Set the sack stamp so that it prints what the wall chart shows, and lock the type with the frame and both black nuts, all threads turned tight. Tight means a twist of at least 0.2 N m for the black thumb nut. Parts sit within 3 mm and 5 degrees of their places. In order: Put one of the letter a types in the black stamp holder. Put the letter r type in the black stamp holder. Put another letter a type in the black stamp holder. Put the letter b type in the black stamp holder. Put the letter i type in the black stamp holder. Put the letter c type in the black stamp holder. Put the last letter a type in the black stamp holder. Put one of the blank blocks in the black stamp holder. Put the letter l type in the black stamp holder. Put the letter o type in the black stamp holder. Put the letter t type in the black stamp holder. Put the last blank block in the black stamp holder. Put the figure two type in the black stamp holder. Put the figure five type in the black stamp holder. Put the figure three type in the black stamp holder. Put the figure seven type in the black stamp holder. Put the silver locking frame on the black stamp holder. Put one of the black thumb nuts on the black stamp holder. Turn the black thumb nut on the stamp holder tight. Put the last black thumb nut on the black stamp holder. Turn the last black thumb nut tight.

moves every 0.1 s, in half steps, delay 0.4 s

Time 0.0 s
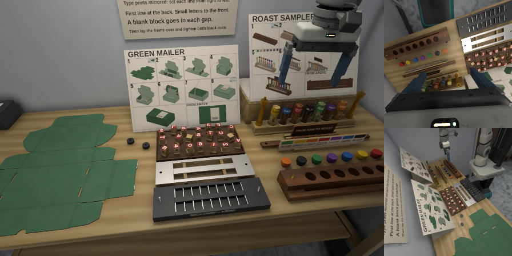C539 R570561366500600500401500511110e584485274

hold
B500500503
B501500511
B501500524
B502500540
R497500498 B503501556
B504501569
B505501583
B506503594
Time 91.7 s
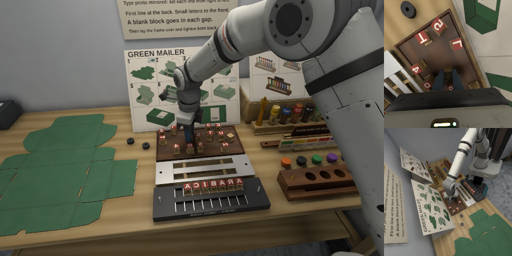C539 R497626388500600500530500595018e538514322

R501444498
R500434493
R495446475497496501500
R493470449496490502500
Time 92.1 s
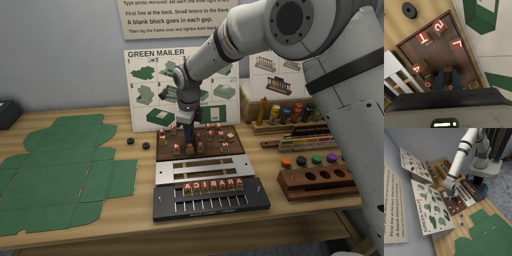C539 R497623388500600500530500595018e539513321

R489488416495482504500
R487496390495478504500
R485498372491472506500
R483500368490468508500
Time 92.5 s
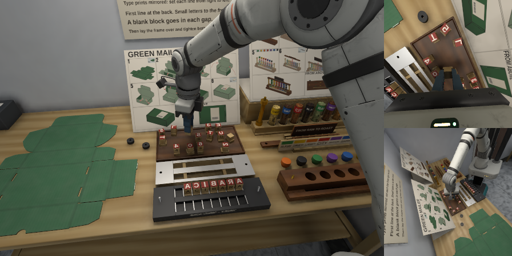C539 R496612383499600499527501596018e541507315

R483500368490468508500
R484500373493472507500
R487500395494478506500
R490504421494486506500
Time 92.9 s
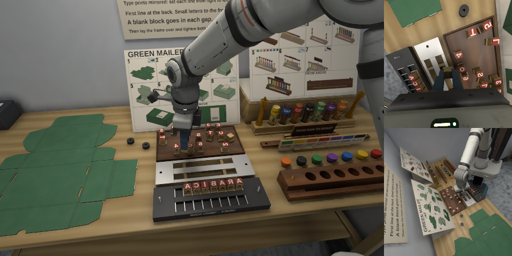C539 R493612358495600494508506599018e543498302

R494520455495492504500
R498534482
R499534497
R500524500
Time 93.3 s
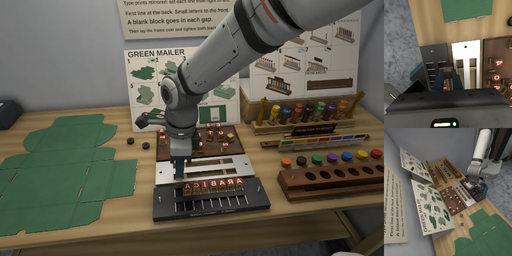C539 R490612336492599489491510599018e545493292

R500512500
hold
hold
hold
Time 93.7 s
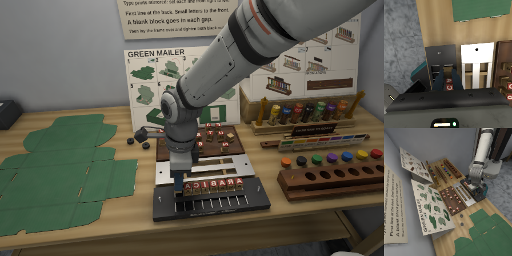C539 R490618333492599488490512599018e543495293

hold
R500502500
R503506499
R503510499
R502508501
R501506503
R502504504
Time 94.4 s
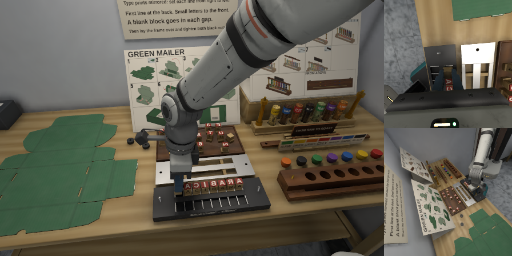C539 R490619333492599488490511599018e542495294

R503506502501500498500
R503506502507500497500
R500508500511500495500
R500510500512500493500
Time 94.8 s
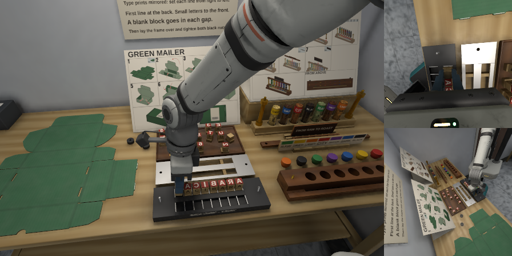C539 R490621334492599488490511599018e542496295

R500512500513500492500
R498510499513500492500
R498508499510500492500
R500504500505500496500
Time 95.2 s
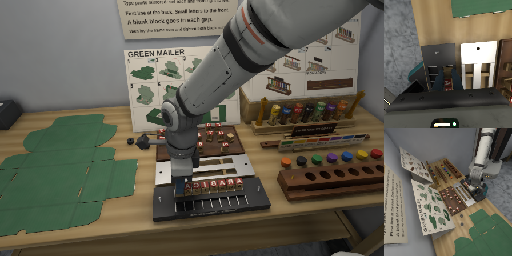C539 R490622334494600492490507599018e541496294

R500500500
hold
hold
R500500500500500500510
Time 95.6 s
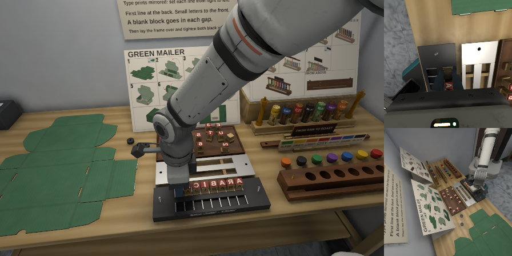C539 R490624333500600500490500599018e539496292

R500500500500500500509
hold
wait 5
R500494500
R500480500
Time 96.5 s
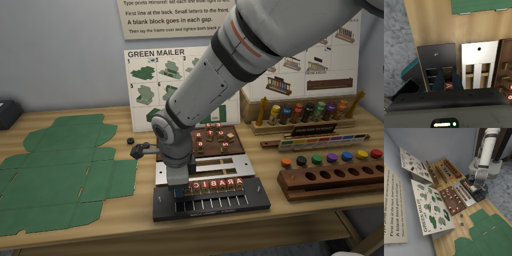C539 R490624333500600500490500599019e539496292

R501466503
R501456510
R497462529500502500500
R494478556500504500500
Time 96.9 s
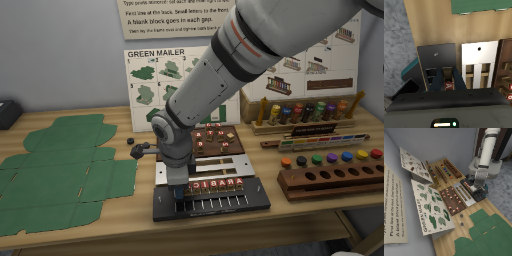C539 R490623333500600500490500599027e539495292

R489494584500508500500
R487500609500510500500
R486500625500512500500
R485500630500514500500
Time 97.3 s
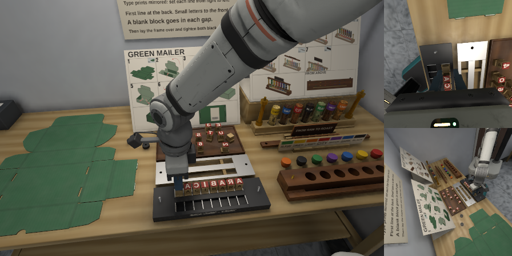C539 R490615338499600500491500600027e542495292

R485500630501514498500
R485500630503514499500
R487500624502512501500
R486502614502510501500
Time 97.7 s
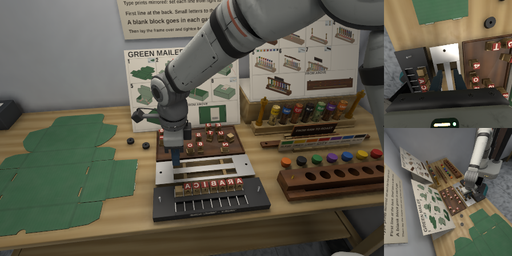C539 R487615361499600499499501600027e537503306

R489508591502508501500
R492514562
R495514535501502498500
R497506515
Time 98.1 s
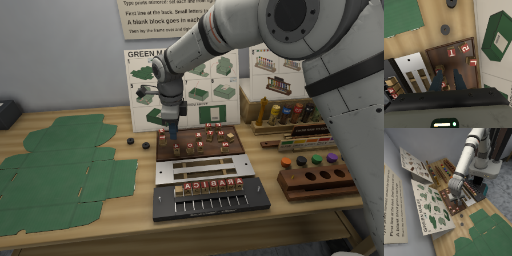C539 R484615387499600499508501600027e533517321

hold
R501498498
hold
hold
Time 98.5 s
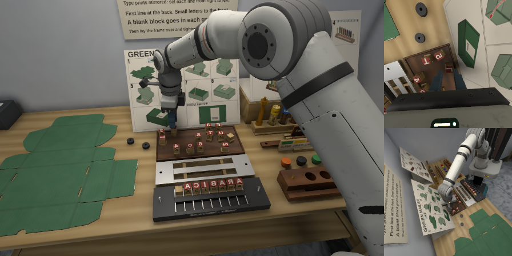C539 R483618399500600500511500599027e531524327

hold
R500520500
R500540500
R500544500
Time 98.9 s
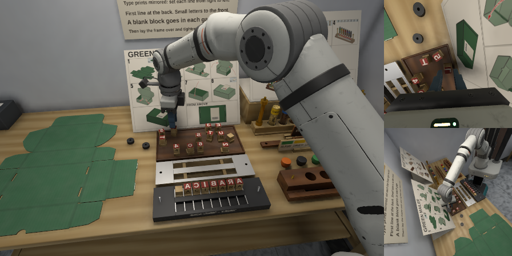C539 R483618399500600500511500599027e531524327

R500528500
R500512500
hold
hold
